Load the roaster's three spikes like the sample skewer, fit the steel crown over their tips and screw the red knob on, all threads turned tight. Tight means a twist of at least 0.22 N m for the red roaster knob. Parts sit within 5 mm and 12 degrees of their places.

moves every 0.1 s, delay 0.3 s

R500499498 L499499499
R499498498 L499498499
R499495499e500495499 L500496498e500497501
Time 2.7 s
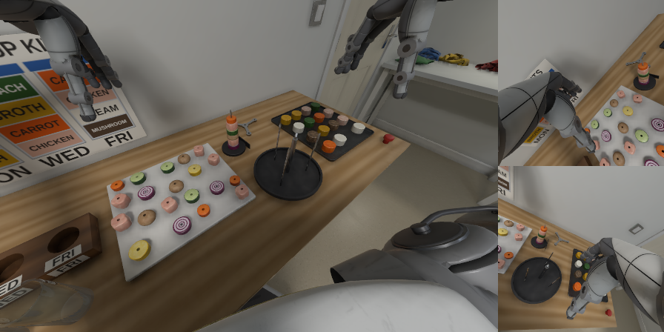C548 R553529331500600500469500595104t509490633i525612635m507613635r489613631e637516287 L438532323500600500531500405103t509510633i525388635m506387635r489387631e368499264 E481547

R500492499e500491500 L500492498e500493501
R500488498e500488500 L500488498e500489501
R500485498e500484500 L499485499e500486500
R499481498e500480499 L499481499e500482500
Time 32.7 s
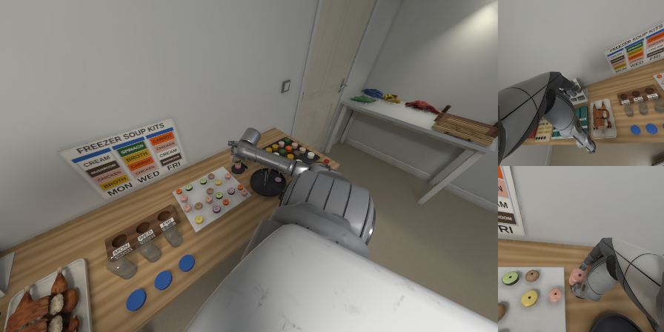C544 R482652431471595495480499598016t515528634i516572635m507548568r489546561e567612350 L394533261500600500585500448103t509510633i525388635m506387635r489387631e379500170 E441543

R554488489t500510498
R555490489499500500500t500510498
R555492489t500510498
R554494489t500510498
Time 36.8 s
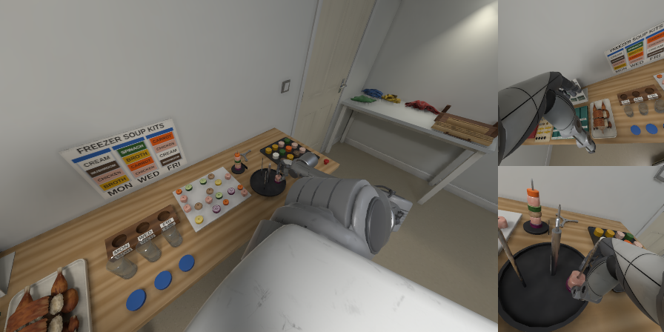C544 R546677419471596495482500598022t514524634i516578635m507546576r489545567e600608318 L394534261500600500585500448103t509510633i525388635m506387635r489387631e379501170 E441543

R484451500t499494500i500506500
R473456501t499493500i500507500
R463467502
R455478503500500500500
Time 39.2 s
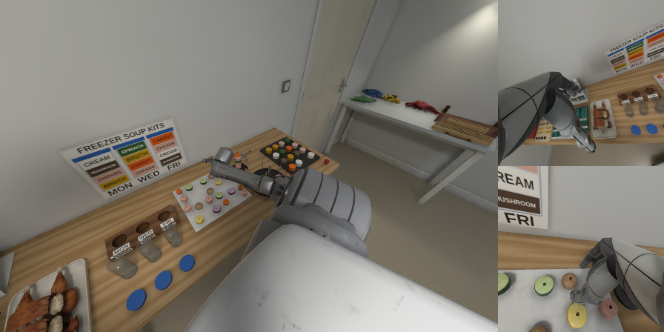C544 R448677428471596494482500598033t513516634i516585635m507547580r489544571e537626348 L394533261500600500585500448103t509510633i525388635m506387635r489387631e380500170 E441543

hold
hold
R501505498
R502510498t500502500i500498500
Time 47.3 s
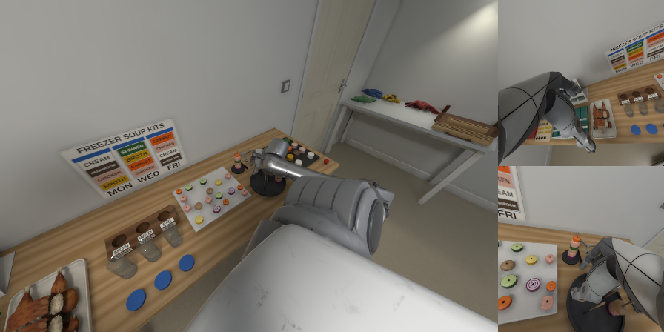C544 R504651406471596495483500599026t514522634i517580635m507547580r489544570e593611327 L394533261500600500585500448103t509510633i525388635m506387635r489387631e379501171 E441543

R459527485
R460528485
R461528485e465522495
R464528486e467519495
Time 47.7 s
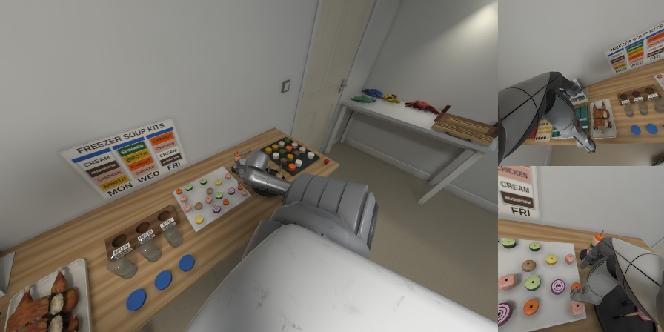C544 R485661400471596495483500599032t513518634i516584635m507547581r489544571e578624328 L394533261500600500585500448103t509510633i525388635m506387635r489387631e379501171 E441543

R468526488e470517494
R477520490
R486512494
R494505497
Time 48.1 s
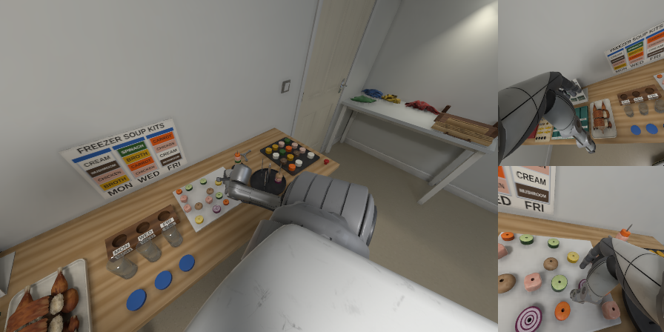C544 R468674394471596495483500598032t513517634i516584635m507547581r489544571e564634326 L394534261500600500585500448103t509510633i525388635m506387635r489387631e379500171 E441543

hold
hold
hold
R501499499
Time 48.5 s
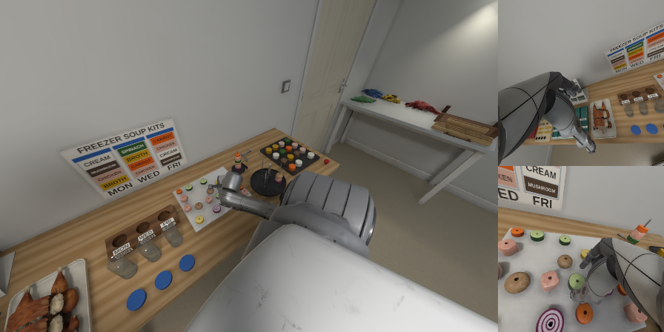C544 R461681392471596495483500598032t513517634i516584635m507547581r489544571e557637324 L394533261500600500585500448103t509510633i525388635m506387635r489387631e379500171 E441543

hold
R501499499
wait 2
R501504499
R501508499t501503500i500498500
R501510499t501506500i500495500
R501508499i500492500
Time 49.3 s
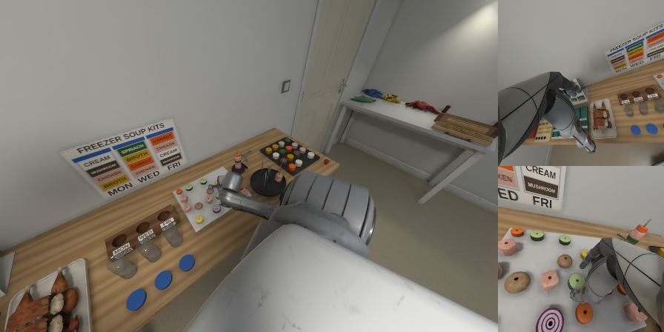C544 R461681392471596495483500598032t513517634i516584635m507547581r489544571e557637324 L394533261500600500585500448103t509510633i525388635m506387635r489387631e379500171 E441543

R501505499t501504500i500495500
Rt501504500i500495500
Ri500496500
Rt500501500i500499500
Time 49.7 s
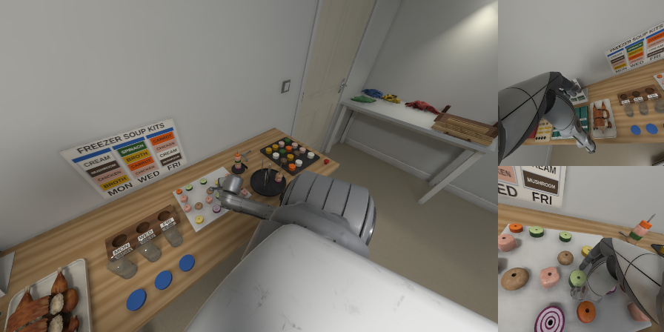C544 R461685392471596495483500598025t514522634i516580635m507547581r489544571e556638323 L394533261500600500585500448103t509510633i525388635m506387635r489387631e379500171 E441543

Rt500504499i500495499m500500498r500500499
Rt501509498i501491498m500500496r500500497
R500498499t500511498i501489498
R501492499t500511498m500500496r500500497
R503484500t500512498i501488498m500500497r500500497
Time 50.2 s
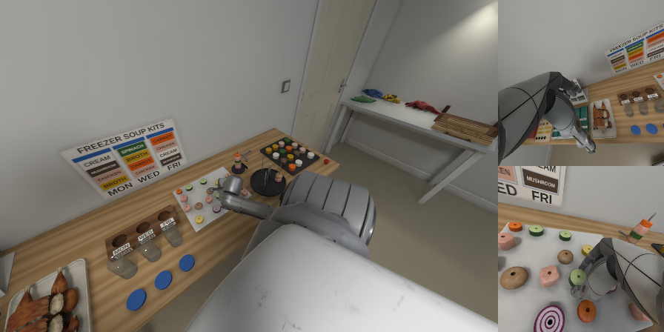C544 R461685392471596495483500598022t514524634i516576635m507547580r489544571e556638322 L394533261500600500585500448103t509510633i525388635m506387635r489387631e379500171 E441543

R511474503t500512498m500500497r500500497
R520465505t500512498m500500497r500500497e519485513
R529462508t500512497m500500497r500501497e527480514
R536464511t500511497m500500497r500501497
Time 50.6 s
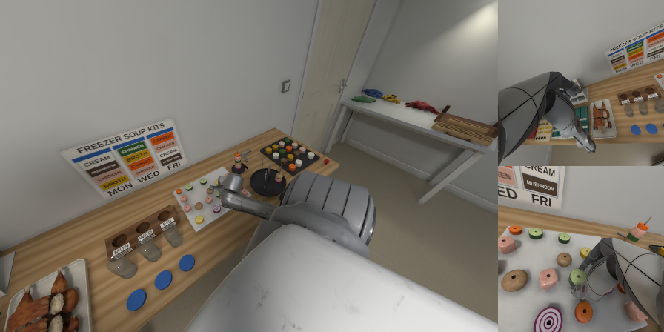C544 R462681392471596495483500599020t514525634i516575635m507547575r489544567e557638323 L394533261500600500585500448103t509510633i525388635m506387635r489387631e379500171 E441543

R540466513t500511498m500500497r500501497
R541468513t500511498m500500497
R542471513t500511498m500501498r500501498
R544474514t500512497m500501498
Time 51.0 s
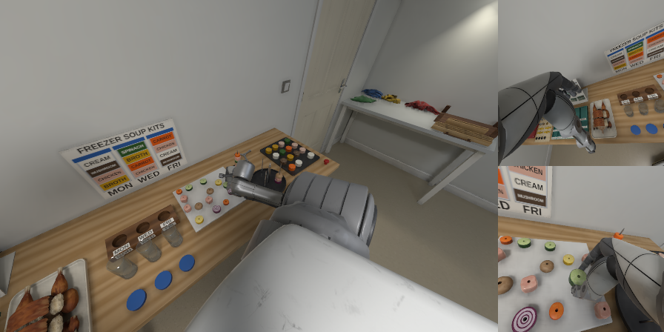C544 R475666396471596495483500599020t514525634i516575636m507547571r489545563e568630327 L394534261500600500585500448103t509510633i525388635m506387635r489387631e379501171 E441543

R546476514t500511497m500501499r500502499
R546477514t500511498m500501499
R547479514t500511498
R547481515t500511498i502489497
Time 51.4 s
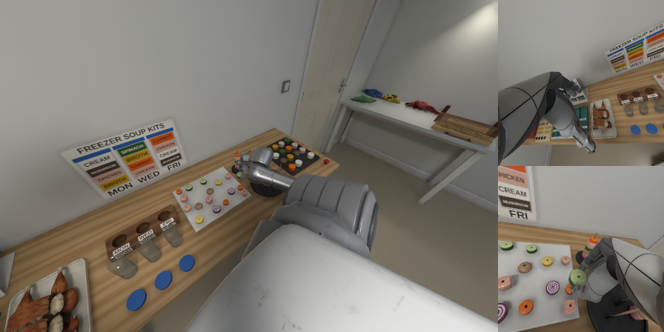C544 R494654402471596495483500598020t514525634i516575636m507548568r489546561e584619328 L394534261500600500585500448103t509510633i525388635m506387635r489387631e379501171 E441543

R548484515t500512498e528468495
R549486515t500512498e525469494
R550489515t500512498
R550494515t500512498
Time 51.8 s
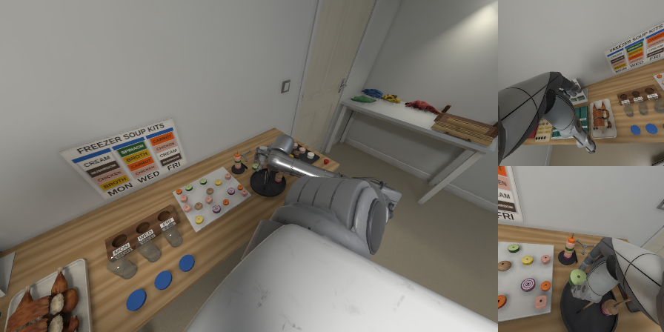C544 R514646409471595495483500598021t514525634i517575635m507549567r489547560e597607326 L394534261500600500585500448103t509510633i525388635m506387635r489387631e379501171 E441543

R547500514t500512498
R542505513t500512498
R530507509t500512498
R518507504t500512498
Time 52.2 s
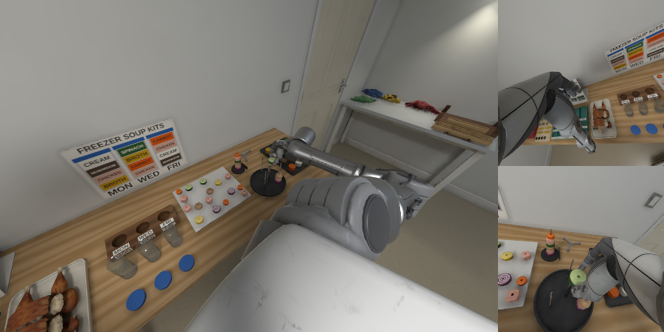C544 R535643416471595495482500598021t514525634i517575635m507549567r489547560e607594322 L394533261500600500585500448103t509510633i525388635m506387635r489387631e379501171 E441543

R508504501t500512498
Rt500512497
Rt500512497
Rt500512497
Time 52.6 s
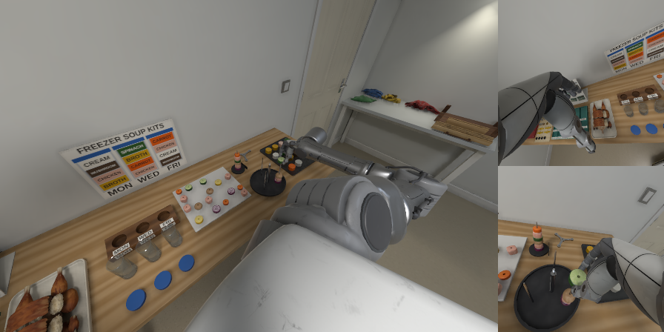C544 R546646419471596495482500598021t514525634i517575635m507549567r489547560e610590320 L394533261500600500585500448103t509510633i525388635m506387635r489387631e379501170 E441543

Rt500511498
Rt500511498
R500500498t500511498
R500503498t500512498
R500505498t500512498
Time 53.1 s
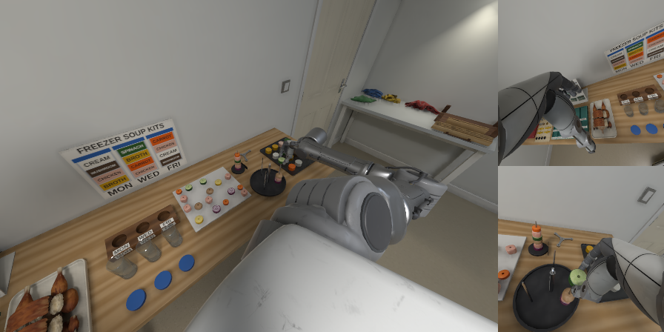C544 R546646419471596495483500598021t514525634i517575635m507549567r489547560e610590320 L394533261500600500585500448103t509510633i525388635m506387635r489387631e379501170 E441543

R500506498t500512498
R501509498t500512498
R501512498t500512498
R501518499t500512497
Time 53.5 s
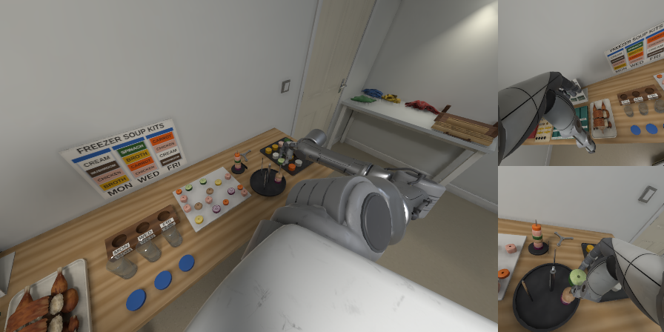C544 R546648419471596495483500598021t514525634i517575635m507549567r489547560e609591320 L394533261500600500585500448103t509510633i525388635m506387635r489387631e379501170 E441543

R500527499t500512497
R500532499t500512497
R500532498t500512498
R501527498t500506499i500494499
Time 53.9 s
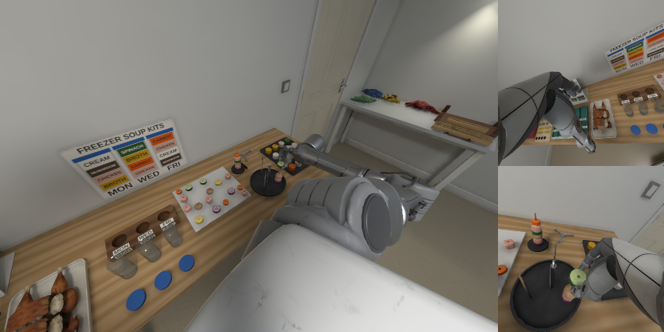C544 R546655419471596495483500598021t514525634i517575635m507549567r489547560e608595319 L394533261500600500585500448103t509510633i525388635m506387635r489387631e379501171 E441543

R500517499t500500501i500499500
R500508498500500499500t500499500i500501500
R501502498
Rt500500499i500501500
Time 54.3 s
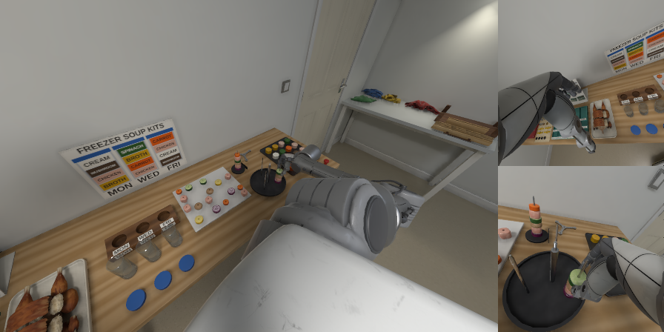C544 R546668419471596495483500598021t514525634i517575635m507549567r489547560e604602318 L394533261500600500585500448103t509510633i525388635m506387635r489387631e379501170 E441543

Ri500501500
R500499499t499496500i500504500
Ri500504500
Ri500503500m500500501r500499501
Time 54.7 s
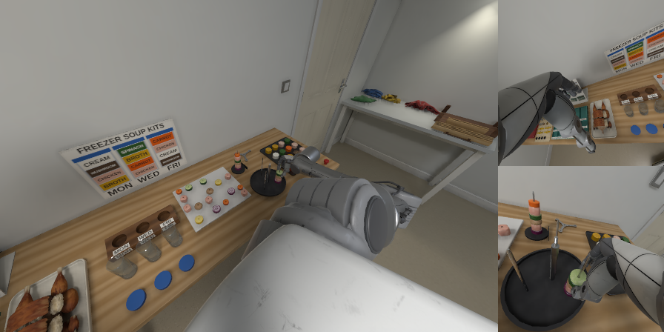C544 R546670419472596495483500598024t514523634i517577635m507549567r489547560e603603319 L394533261500600500585500448103t509510633i525388635m506387635r489387631e379501170 E441543

Rt500499500m500499506r500498505
Rm500498508r500497507
R500498498m500498508r500497507
Rm500500506r500499506
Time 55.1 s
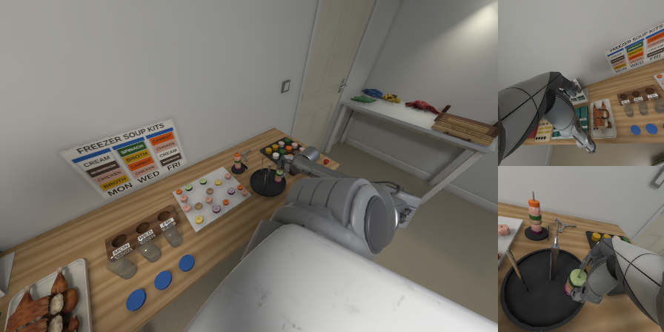C544 R546670419472596495483500598030t513519634i517581635m507549568r489546561e603604319 L394533261500600500585500448103t509510633i525388635m506387635r489387631e379501170 E441543

Rm499500505
hold
Rm500500502r500500501
R500497499t500501500
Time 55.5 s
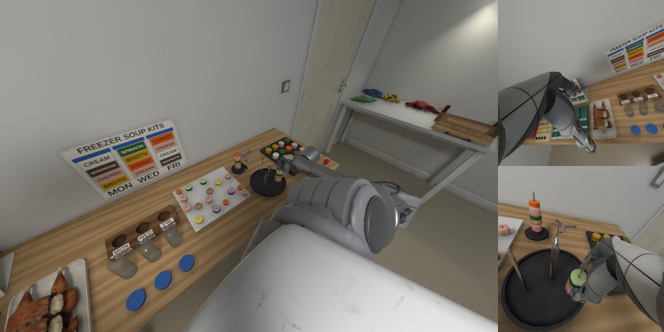C544 R546670419472596495483500598028t513519634i517581635m507547578r489543569e603604318 L394533261500600500585500448103t509510633i525388635m506387635r489387631e379501171 E441543

R500492499
R500483499
R500469498
R499457498
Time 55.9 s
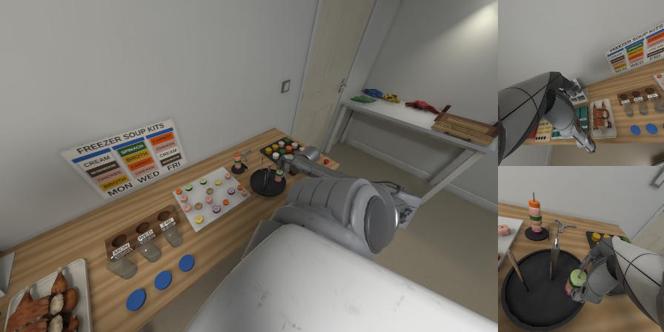C544 R546669419472596495483500598028t513520634i517581635m507547580r489544571e603603318 L394533261500600500585500448103t509510633i525388635m506387635r489387631e379501170 E441543

R492451499500502500500
R483453500500505500500
R469464501500508500500
R456478502500509501500
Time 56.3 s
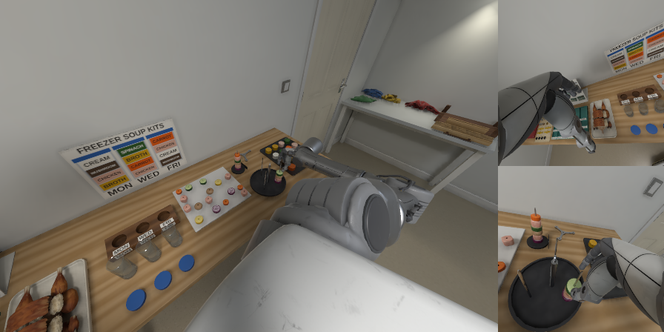C544 R546655419472596495483500599028t514520634i517581635m507547580r489544571e607597319 L394533261500600500585500448103t509510633i525388635m506387635r489387631e379501170 E441543

R449493503500510501500
R447505503500510500500
R448513503500510500500e461529523
R450517502500510500500
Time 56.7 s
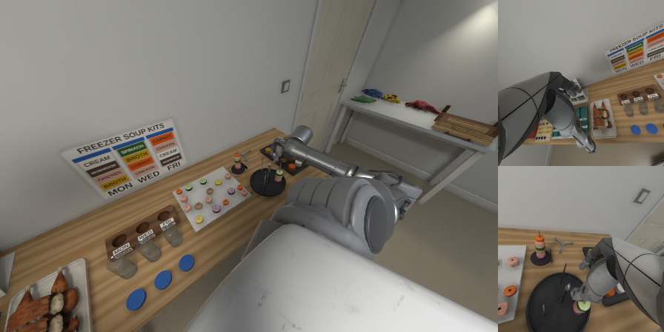C544 R531642421471596499495500600028t514520634i517581635m507547580r489544571e603598324 L394533261500600500585500448103t509510633i525388635m506387635r489387631e379501171 E441543

R452521501501510500500
R453524501501510500500
R454526502500510500500
R455528502500510500500
